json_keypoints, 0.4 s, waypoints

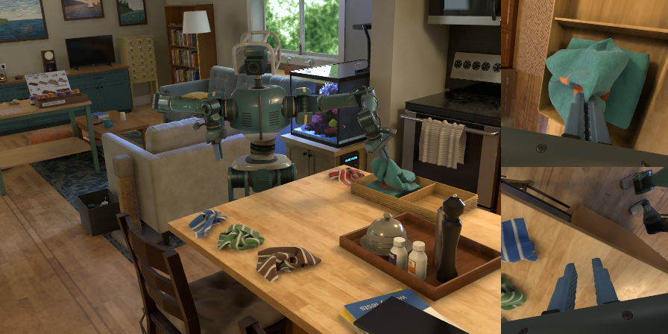R 475 -182 204, 3 10 -99, -97 24 -1, 22. L 490 506 164, -15 45 -88, 52 -72 -45, 4. Base. Camera 2424 -38 843, -94 -1 -33, 1 100 -5
{"right": {"points": [471.3, -193.5, 323.7, 495.1, -186.7, 204.5, 454.9, -176.6, 204.2]}, "left": {"points": [508.2, 451.9, 269.8, 496.6, 496.8, 158.4, 484.1, 514.2, 169.4]}, "base": [0.0, 0.0, 0.000]}

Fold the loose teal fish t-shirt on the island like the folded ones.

{"right": {"points": [471.2, -193.5, 323.8, 495.1, -186.8, 204.6, 454.8, -176.6, 204.3]}, "left": {"points": [520.7, 434.5, 246.2, 504.1, 486.0, 138.7, 494.0, 500.0, 148.8]}, "base": [0.0, 0.2, 0.000]}
